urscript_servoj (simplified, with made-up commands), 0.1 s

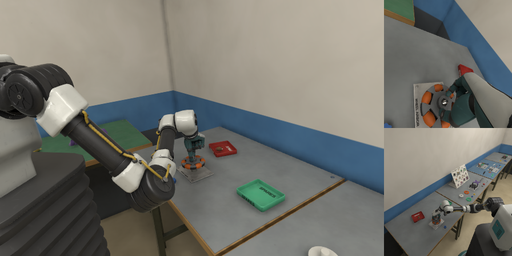R joints 3 35 108 32 -71 8, 463 -378 77, 0 0 -100, 100 5 0, 18, tips 15 24 124, 15 69 125, 7 45 63, -10 43 56, -22 42 51. Torso joints 433. Base. Camera -395 -622 526, 91 25 -34, 23 -97 -9
servoj([0.0598, 0.6132, 1.8892, 0.5545, -1.2469, 0.1398])
rq_move(206)
set_thumb([0.015, 0.024, 0.124])
set_index([0.015, 0.069, 0.125])
set_middle([0.007, 0.045, 0.063])
set_ring([-0.010, 0.043, 0.056])
set_little([-0.022, 0.042, 0.051])
set_torso([0.433])
set_base([0.000, 0.000, 0.0000])

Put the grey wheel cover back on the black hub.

servoj([0.0220, 0.6410, 1.9765, 0.5504, -1.2800, 0.2072])
rq_move(187)
set_thumb([0.015, 0.019, 0.125])
set_index([0.015, 0.075, 0.125])
set_middle([0.007, 0.044, 0.068])
set_ring([-0.010, 0.043, 0.059])
set_little([-0.021, 0.040, 0.055])
set_base([0.000, 0.000, -0.0001])
